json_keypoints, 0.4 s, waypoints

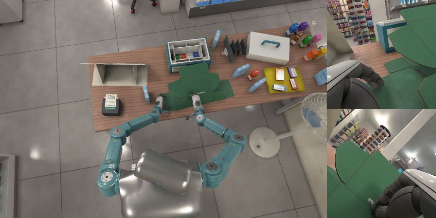R 593 -273 838, 60 0 -80, 80 1 60, 0, tips 12 46 122, 21 45 124, 4 51 125. L 580 -77 797, 19 -51 -84, -98 -20 -10, 62, tips 23 -12 124, 21 -89 126, 6 -90 124. Base. Camera 73 -11 2278, 29 -3 -96, -8 -100 0
{"right": {"points": [521.0, -272.1, 933.3, 585.5, -272.8, 831.6, 601.4, -272.6, 843.7], "thumb": [11.8, 45.6, 122.1], "index": [21.2, 45.4, 124.0], "middle": [3.7, 51.3, 125.3]}, "left": {"points": [557.3, -15.2, 897.7, 539.7, -84.6, 793.0, 619.6, -68.6, 800.9], "thumb": [22.8, -12.3, 124.4], "index": [21.2, -88.7, 125.7], "middle": [5.8, -89.6, 123.8]}, "base": [0.0, 0.0, 0.000]}

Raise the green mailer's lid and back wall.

{"right": {"points": [523.3, -272.8, 921.7, 585.8, -272.5, 818.8, 602.0, -272.3, 830.5], "thumb": [15.6, 45.0, 122.7], "index": [20.5, 43.7, 123.5], "middle": [4.1, 46.1, 124.0]}, "left": {"points": [557.8, -17.3, 884.5, 533.8, -84.9, 778.7, 619.9, -68.8, 785.3], "thumb": [14.9, -6.8, 124.8], "index": [21.2, -88.9, 125.6], "middle": [4.1, -88.8, 125.2]}}
